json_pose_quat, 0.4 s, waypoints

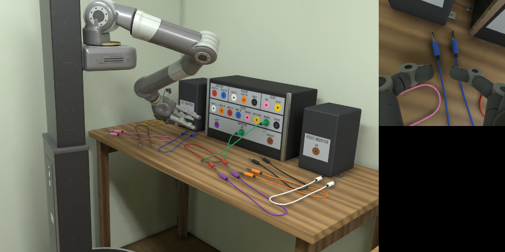R 476 201 73, 68 18 -71, 40 -90 15, 23, tips 0 -24 158, 30 123 158, 0 22 160, -30 125 157. Camera -419 -1528 599, 47 84 -27, 88 -48 3
{"arm": {"position": [0.476, 0.201, 0.073], "rotation": [0.008, -0.898, -0.222, -0.379], "gripper": 0.023, "thumb": [0.000, -0.024, 0.158], "index": [0.030, 0.123, 0.158], "middle": [0.000, 0.022, 0.160], "ring": [-0.030, 0.125, 0.157]}}

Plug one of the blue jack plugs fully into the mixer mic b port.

{"arm": {"position": [0.524, 0.224, 0.016], "rotation": [-0.008, -0.926, -0.214, -0.310], "index": [0.030, 0.125, 0.157], "ring": [-0.030, 0.124, 0.157]}}
